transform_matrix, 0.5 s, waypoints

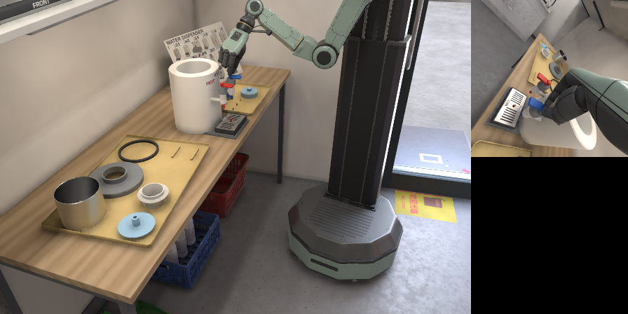R 300 -477 1047, 4 -24 -97, 100 -3 5, 0, tips 19 44 149, 22 67 150, 8 52 89, -13 48 80. Base. Camera 1676 371 1683, -71 -44 -55, -50 86 -4
matrix: 0.038 0.999 0.038 0.300 0.971 -0.028 -0.238 -0.477 -0.237 0.046 -0.970 1.047; gripper: 0.000; thumb: 0.019 0.044 0.149; index: 0.022 0.067 0.150; middle: 0.008 0.052 0.089; ring: -0.013 0.048 0.080
base: 0.000 0.000 0.000

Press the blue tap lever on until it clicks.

matrix: 0.038 0.999 0.037 0.301 0.971 -0.028 -0.236 -0.477 -0.235 0.045 -0.971 1.035; thumb: 0.019 0.045 0.149; index: 0.021 0.071 0.151; middle: 0.007 0.052 0.090
